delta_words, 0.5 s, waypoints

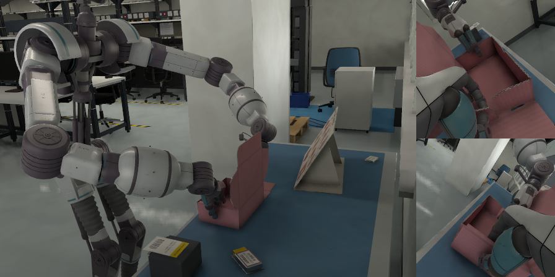R -11 665 1223, 7 99 15, 38 -17 91, 0, tips 22 47 152, 24 73 153, 9 57 80. L 132 680 1416, 0 100 0, 43 0 90, 0, tips 22 -46 132, 29 -64 135, 9 -56 78. Base. Camera 714, -2 30 95, 100 6 0

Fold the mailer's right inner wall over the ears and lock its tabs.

R down 13 near 2 tipaway 0t501507498i500496498m500500499 L down 5 away 1 tipaway 0t503483492i502515490m500501501
